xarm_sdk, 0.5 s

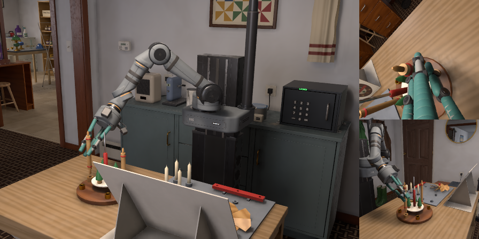R 668 -219 153, 77 -2 -64, -2 -100 1, 24. Base. Camera 1651 778 675, -83 -48 -27, -51 86 2
arm.set_servo_cartesian([667.9, -219.0, 153.0, 179.4, -50.5, -0.9])
arm.set_gripper_position(159)
base.move(0.0, 0.0, 0.0)

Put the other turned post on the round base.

arm.set_servo_cartesian([667.7, -219.5, 144.9, 179.1, -49.4, -0.8])
arm.set_gripper_position(86)
